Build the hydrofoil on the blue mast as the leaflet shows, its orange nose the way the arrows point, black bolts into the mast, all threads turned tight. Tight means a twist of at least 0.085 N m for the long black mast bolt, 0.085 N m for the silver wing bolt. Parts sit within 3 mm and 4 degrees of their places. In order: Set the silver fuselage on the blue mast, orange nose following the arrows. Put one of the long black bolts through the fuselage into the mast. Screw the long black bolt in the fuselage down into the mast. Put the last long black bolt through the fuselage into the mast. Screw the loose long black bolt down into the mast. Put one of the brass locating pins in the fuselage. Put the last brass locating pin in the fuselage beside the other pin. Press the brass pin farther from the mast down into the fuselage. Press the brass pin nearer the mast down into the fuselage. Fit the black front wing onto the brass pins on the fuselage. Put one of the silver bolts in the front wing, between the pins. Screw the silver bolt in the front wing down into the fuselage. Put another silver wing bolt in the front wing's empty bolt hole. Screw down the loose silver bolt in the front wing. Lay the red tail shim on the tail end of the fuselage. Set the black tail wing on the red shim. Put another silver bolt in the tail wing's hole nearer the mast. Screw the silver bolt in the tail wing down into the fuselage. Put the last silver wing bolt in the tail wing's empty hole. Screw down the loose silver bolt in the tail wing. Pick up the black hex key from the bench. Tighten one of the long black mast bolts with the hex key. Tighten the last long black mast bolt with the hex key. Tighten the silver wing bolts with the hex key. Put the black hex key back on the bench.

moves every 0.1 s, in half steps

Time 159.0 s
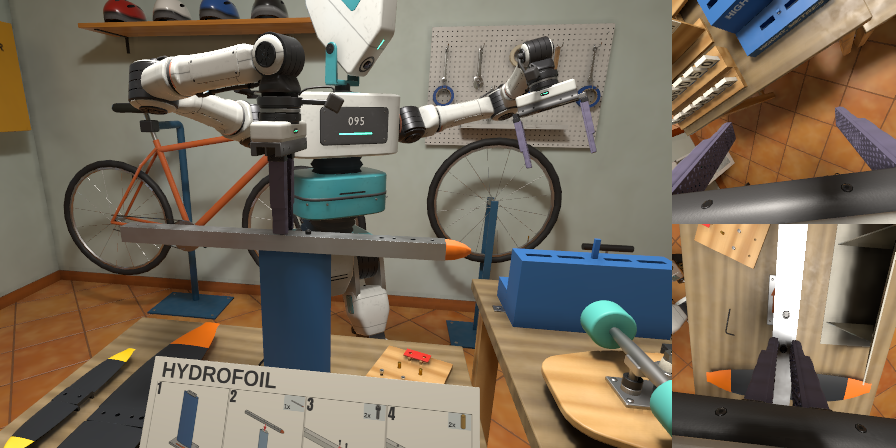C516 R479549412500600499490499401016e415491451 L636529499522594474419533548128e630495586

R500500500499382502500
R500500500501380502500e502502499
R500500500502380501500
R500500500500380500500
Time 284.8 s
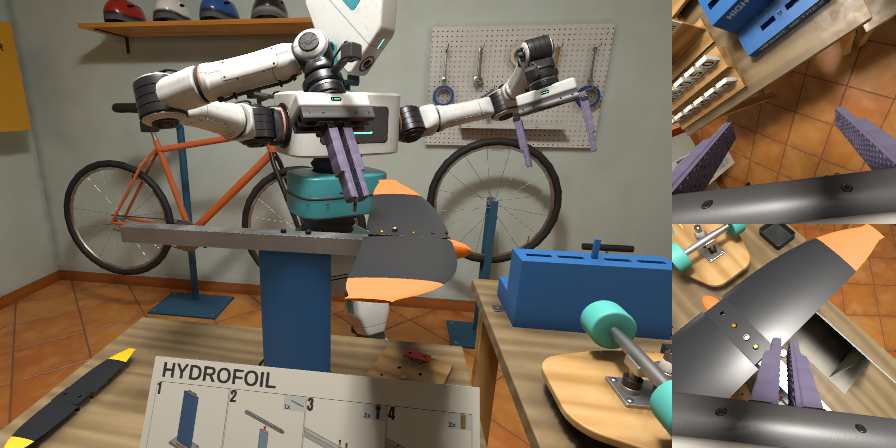C516 R509533402527583450412500453009e419497448 L636529499522594474419533548128e631495585

R506492472
R503498488498502499500
R501500498
hold
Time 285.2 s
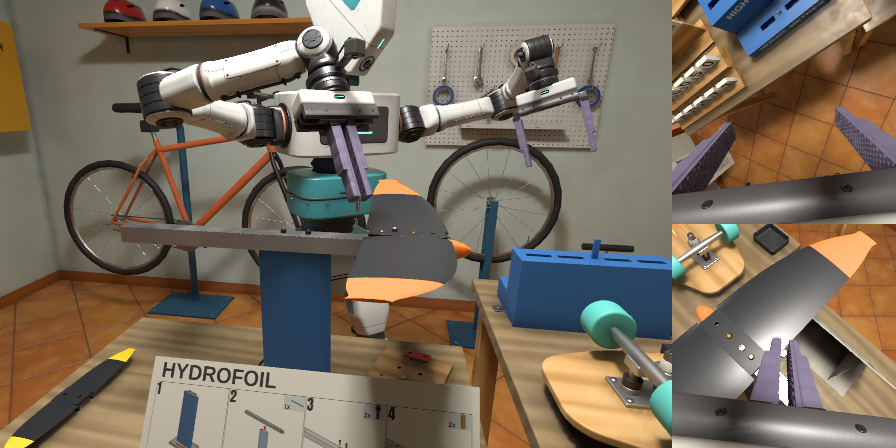C516 R510532399526582449411500454009e421496447 L636529499522594474419533548128e631495585

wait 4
R498500499
hold
hold
hold
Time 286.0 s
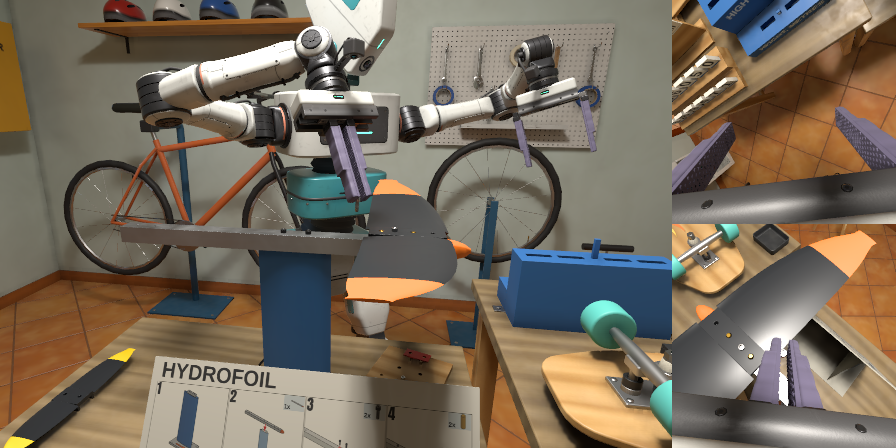C516 R510532399526582449411500454009e421496447 L636529499522594474419533548128e631495585

B499500505
B496500519
R502500501 L501500502 B492500537
R503498503 B489500548
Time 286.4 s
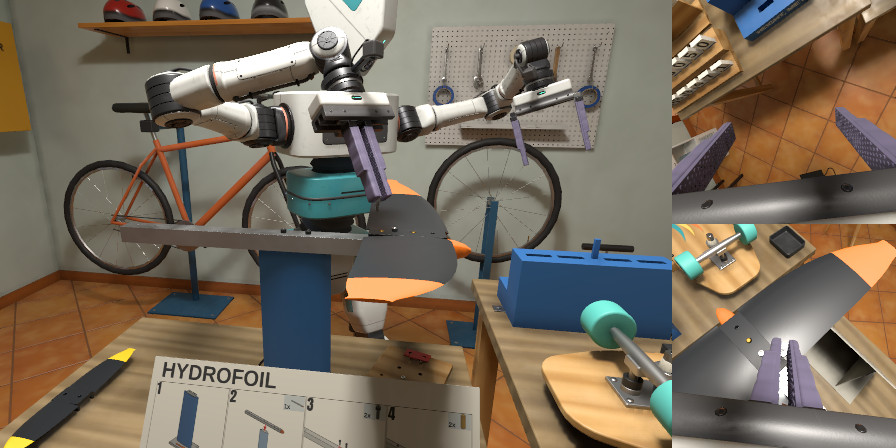C516 R520532403530582452415500447009e426496444 L639529512524594476415533542128e628495594

L501500504 B489499547
B491499536
B496500518
R497502497 L499500496
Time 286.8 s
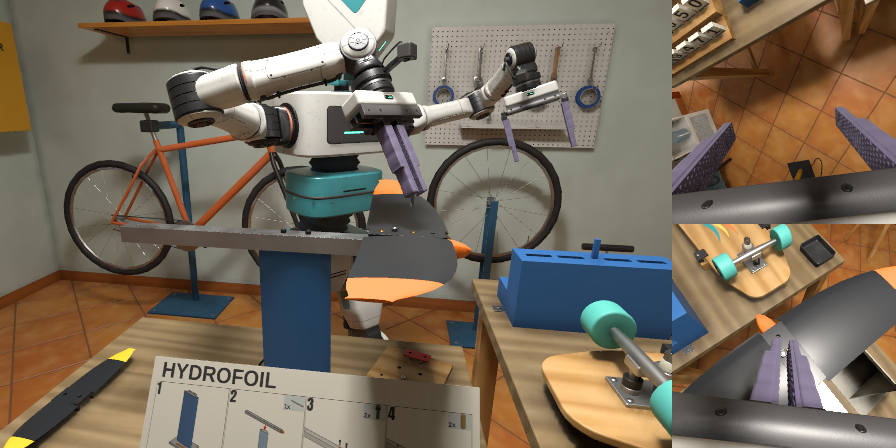C516 R533532408534582454420499440009e437496441 L641528528526594477412533534128e621496612

hold
hold
hold
hold
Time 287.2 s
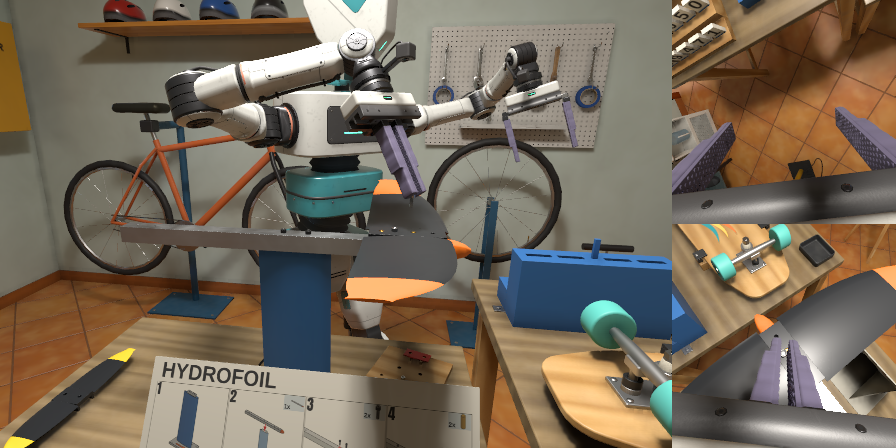C516 R532532408534582454420500440009e437496441 L641529527526594477412533534128e622496611

hold
R509514507500498500500
R515524513500496500500
R512520510
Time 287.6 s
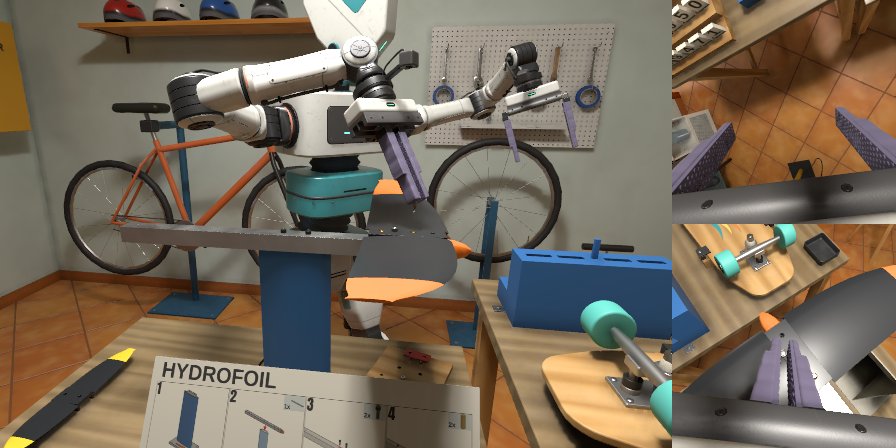C516 R534535410534582455421500439009e438497440 L641529527526594478412533534128e621496611

hold
hold
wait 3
R501498498
hold
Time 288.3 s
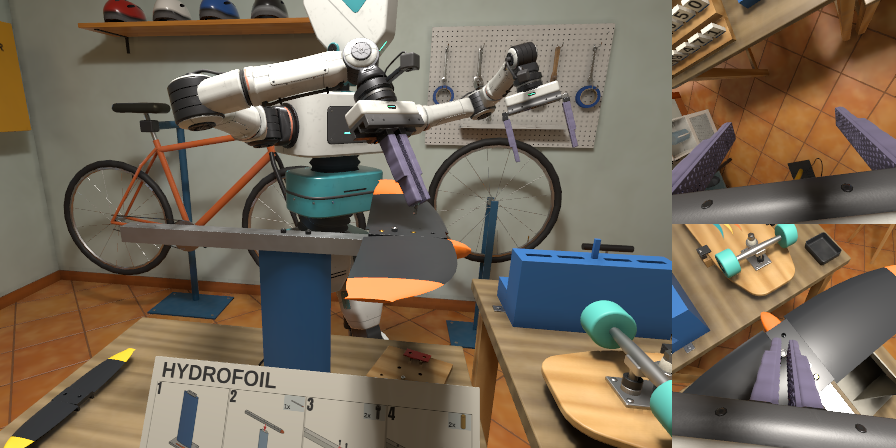C516 R534536409534582455421500439009e438498440 L641529527526594478412533534128e622496611

hold
hold
R511504484
R523510469
R528520466
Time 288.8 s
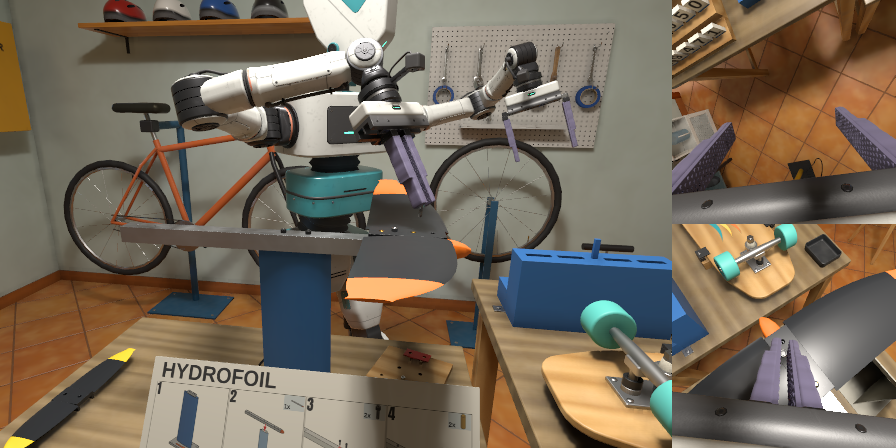C516 R536536406534582455421500439009e440498440 L641529527526594478412533534128e622496611

R525522470499500498500
R514518481
R505510495
R499506502
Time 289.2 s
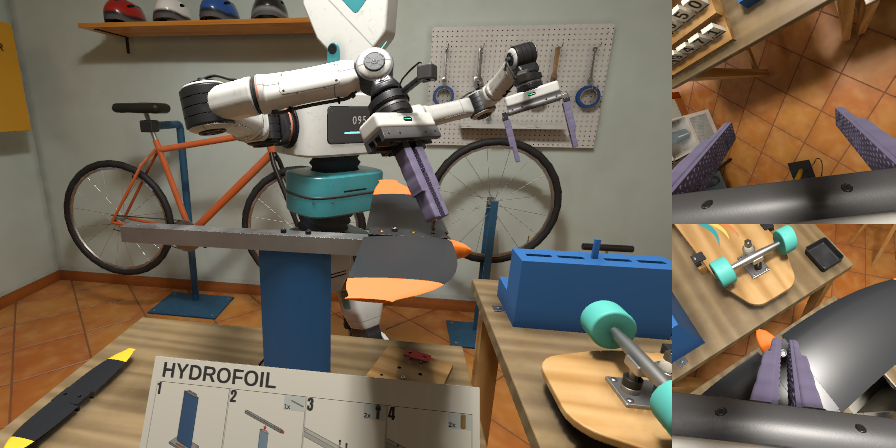C516 R540540402535582454421500439009e443500439 L641529527526594478412533534128e622496611

R500502500
hold
hold
R499500502
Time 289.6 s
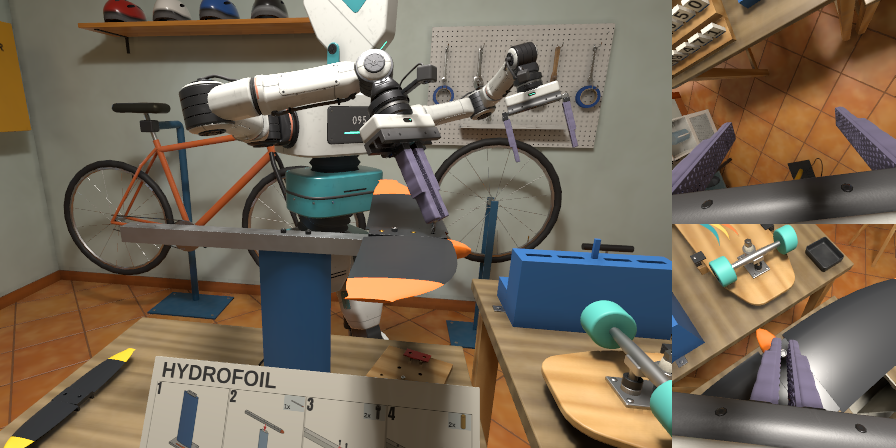C516 R540541402535582454421500439009e443500439 L641529527526594478412533534128e622496611

R499504502
R499508502501498502500
R500512500
R500512500500500500500
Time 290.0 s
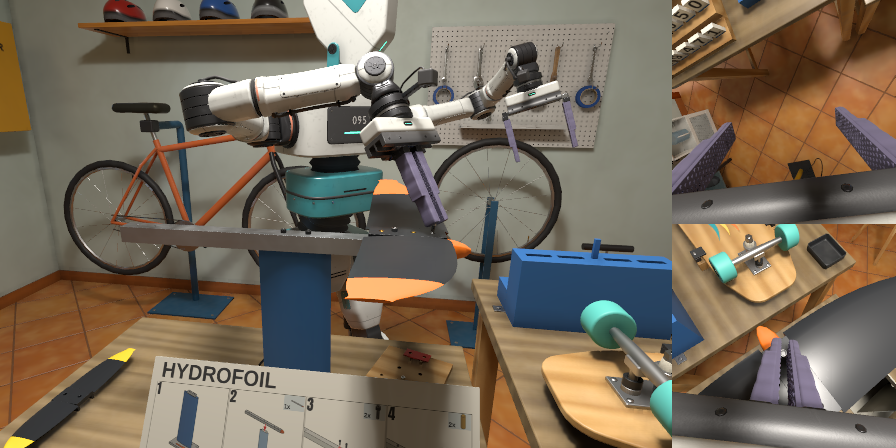C516 R540542402535582455421500438009e443500439 L641529527526594478412533534128e622496611

R500510500
R500510500
R500512500
R500512500
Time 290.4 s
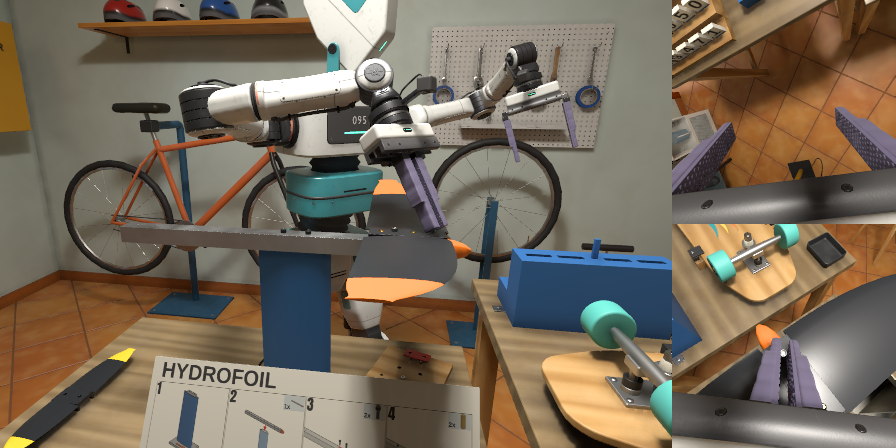C516 R540544402535582455421500439009e443502439 L641529527526594478412533534128e622496611

R500496500
hold
hold
hold
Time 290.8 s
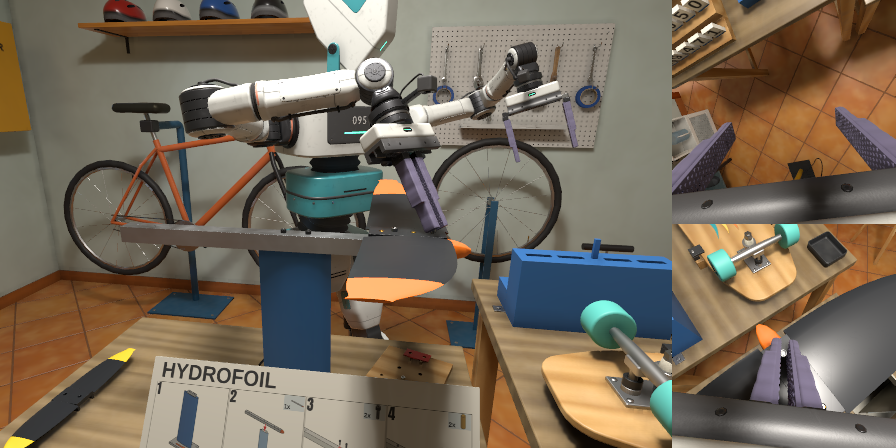C516 R540544402535582455421500439009e443502439 L641529527526594478412533534128e622496611

hold
hold
R499498502500500500512
hold
hold
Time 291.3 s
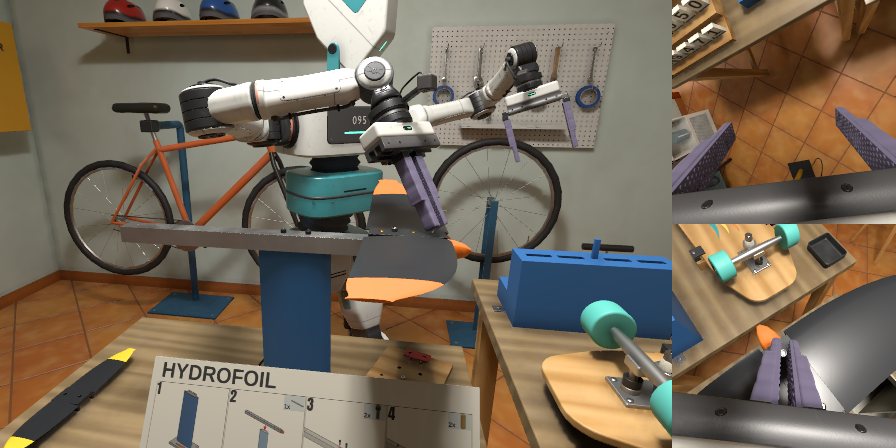C516 R540544402535582455421500439009e443501439 L641529527526594478412533534128e622496611

hold
hold
hold
R500502500498488508500
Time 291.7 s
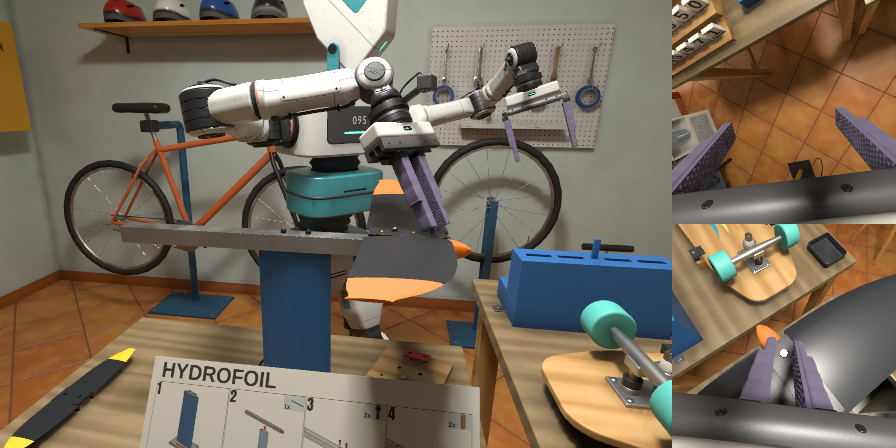C516 R540544402535582455421500439021e443501439 L641529527526594478412533534128e622496611

R501502502494460528500
R501502504492436543500
R501502504493424548500
R501504504495420546500
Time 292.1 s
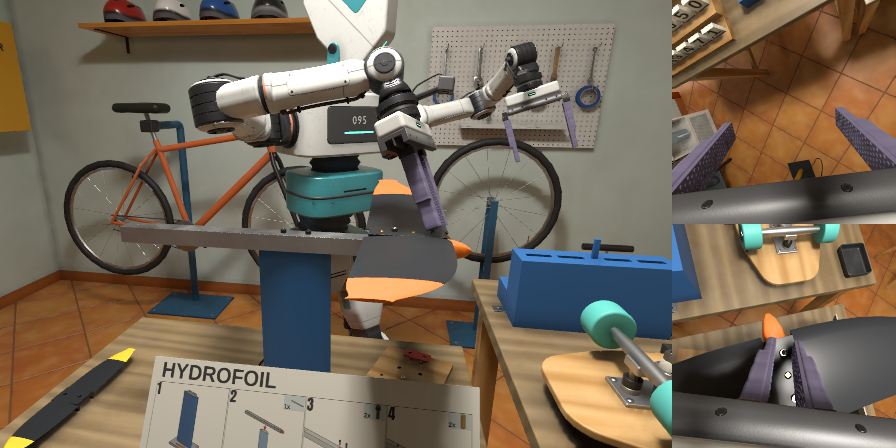C516 R540544403529589464455479413021e448499439 L641529527526594478412533534128e622496611

R499506504496418545500
R495506503499418541500
R491506502500416537500
R494504500503414534500
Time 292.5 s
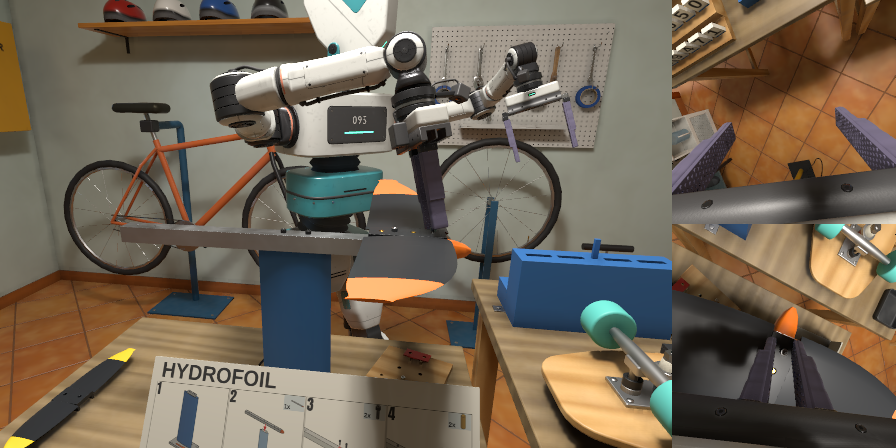C516 R540545404518596478521474406021e457496439 L641529527526594478412533534128e622496611

R496502499506414531500
R498500499507412527500
R498500499509410525500
R498500499511412522500
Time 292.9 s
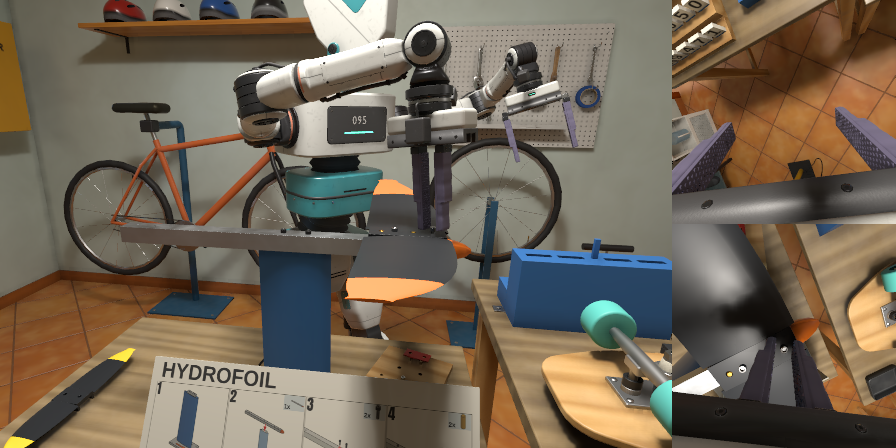C516 R539545404507599492578490439021e469495441 L641529527526594478412533534128e621496611

R498500499510412515500
R498500499507410510500
R500500500503410505500
R501500498499412502500
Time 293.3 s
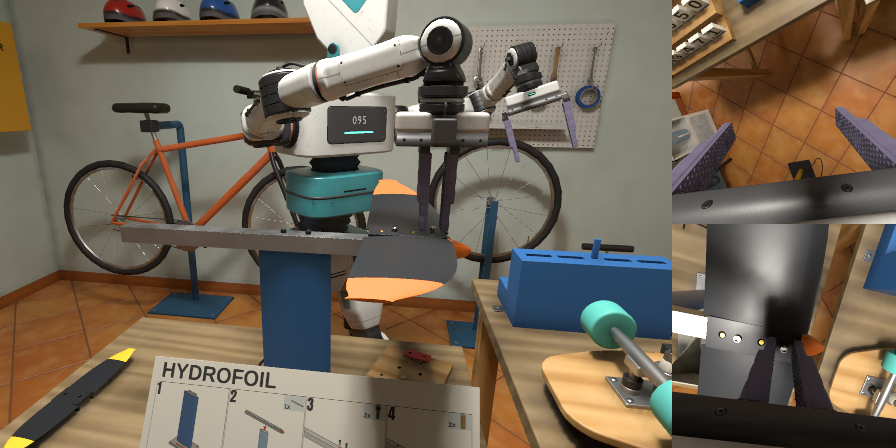C516 R539545404500600500600500500021e477495444 L641529527526594478412533534128e621496611

R501500498499412502500
R500500500500410500479
R500500500500410500500
R498500499500426500500
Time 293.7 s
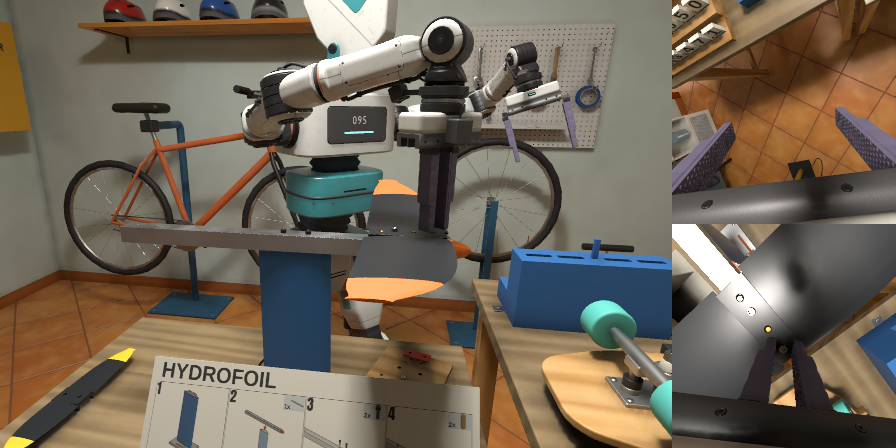C516 R539545404500600500578500562021e478495444 L641529527526594478412533534128e622496611

R500500500500460500500
hold
hold
hold
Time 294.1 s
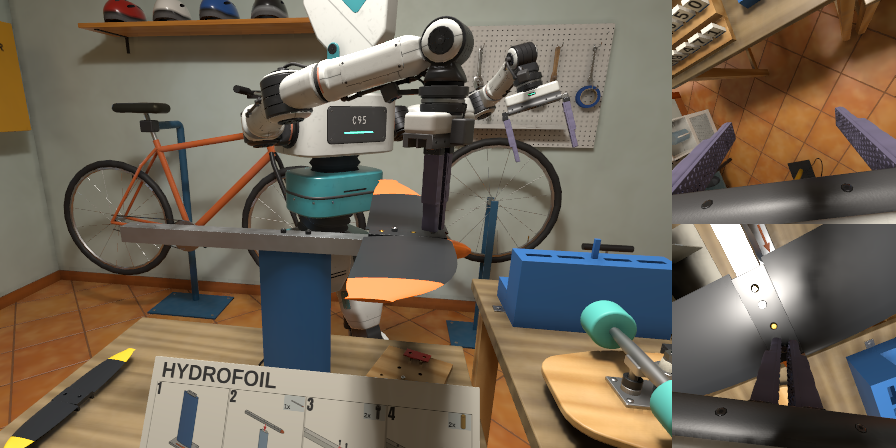C516 R539545404500600500566500575009e478495444 L641529527526594478412533534128e621496611

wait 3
R502500501
hold
hold
R502500501500550500500
R502500501500600500500
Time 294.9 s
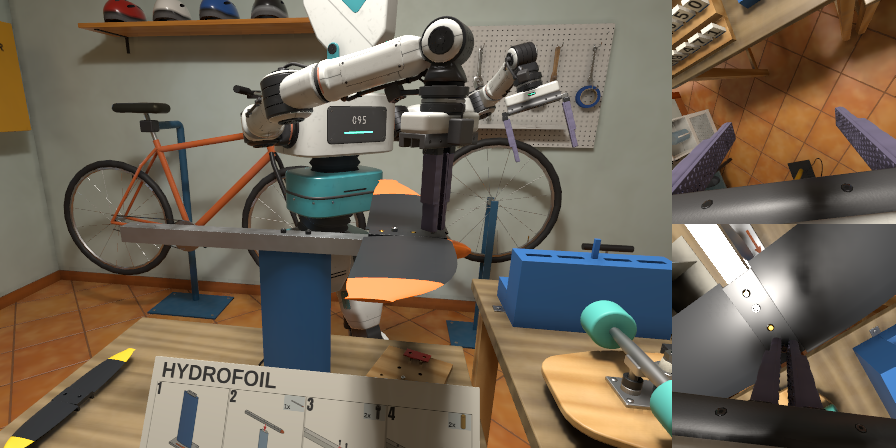C516 R539545404500600500583500556009e478495444 L641529527526594478412533534128e622496611

R502500501500618500500
R502500501500618500500
R502500501500620500500
R502500501500620500500
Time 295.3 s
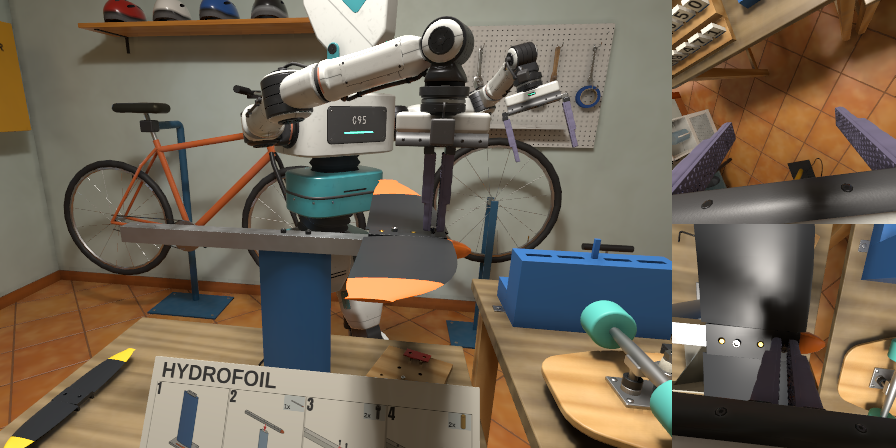C516 R539545404500600500595500470009e478495444 L641529527526594478412533534128e622496611

R500500500500620500500
R500500500500620500500
R499500502500620500500
R499500502500620500500
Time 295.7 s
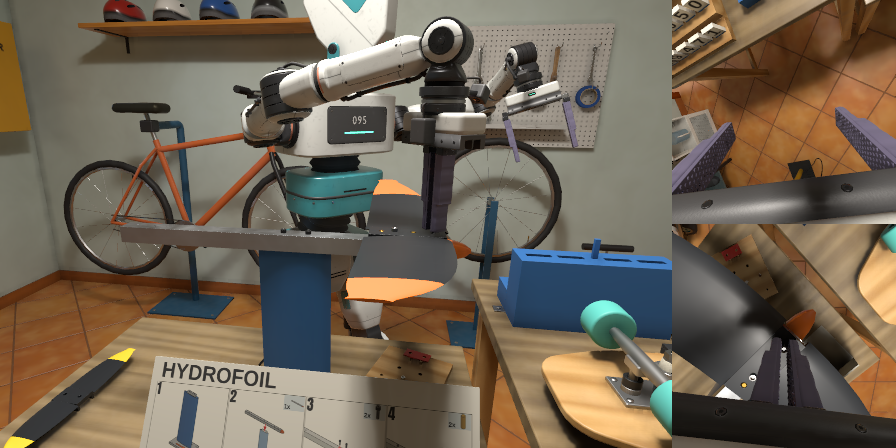C516 R539545404500600500536500407009e478495444 L641529527526594478412533534128e622496611

R499500502499620502500e499490504
R499500502499620502500
R499500502500620500500
R499500504500620500500
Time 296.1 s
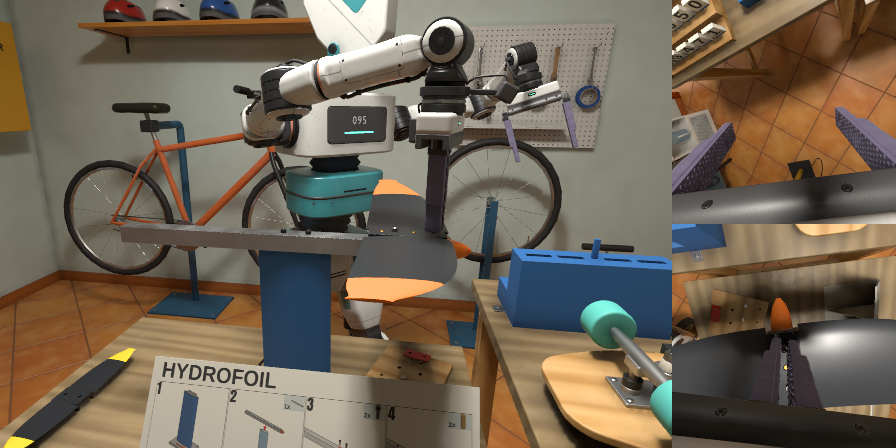C516 R539545403500600499450500414009e478493444 L641529527526594478412533534128e621496611

R499500504500620500500
R499500504502620501500
R499500504502620501500
R501500504500618500500
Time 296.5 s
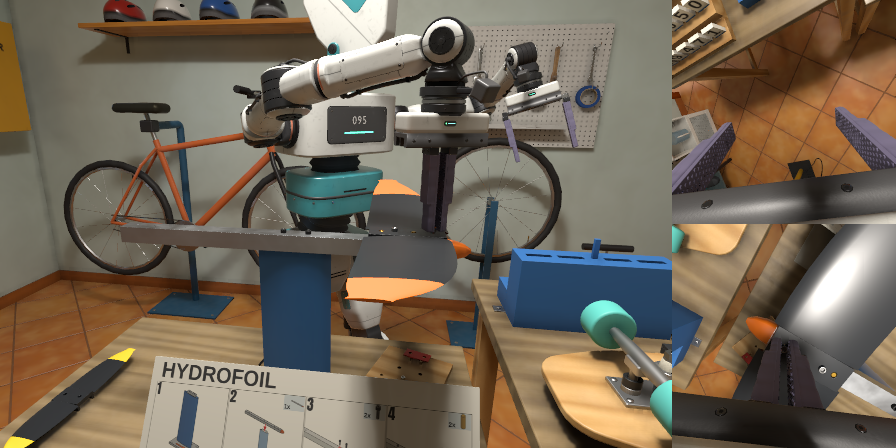C516 R539545403500600500401500486009e478493444 L641529527526594478412533534128e622496611

R501500504500618500500
R501500504502620499500
R501500504502620499500
R501500504500620500500
